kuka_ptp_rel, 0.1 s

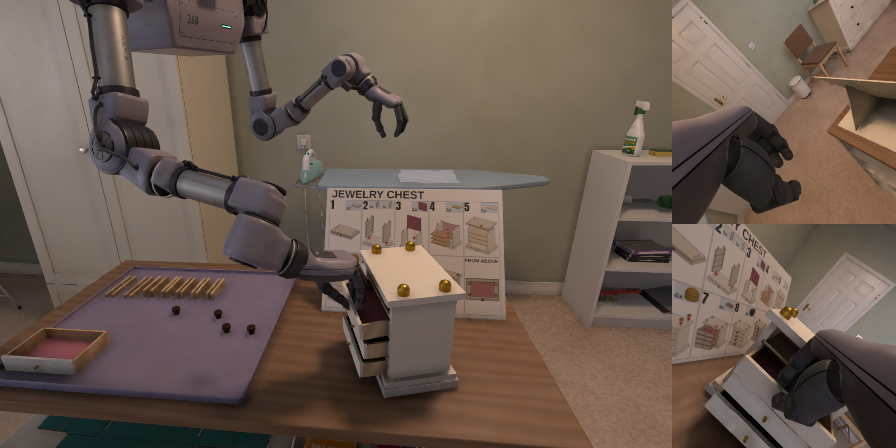R joints 3 14 78 67 -46 -72, 500 -254 955, 29 20 -94, 69 63 35, 0, tips 15 40 123, 21 56 126, 5 53 125, -11 51 122, -29 50 109. L joints -3 8 129 5 -83 -1, 447 299 1191, 11 6 -99, -99 8 -10, 25, tips 15 -27 124, 22 -67 125, 5 -66 125, -13 -67 122, -32 -68 110. Torso joints 734. Base. Camera 693 -829 1329, -33 88 -35, 94 34 -2

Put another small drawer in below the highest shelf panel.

R: PTP_REL {A1 0.15, A2 0.14, A3 -0.44, A4 1.25, A5 0.18, A6 -1.10}
L: GRIP(24.8)
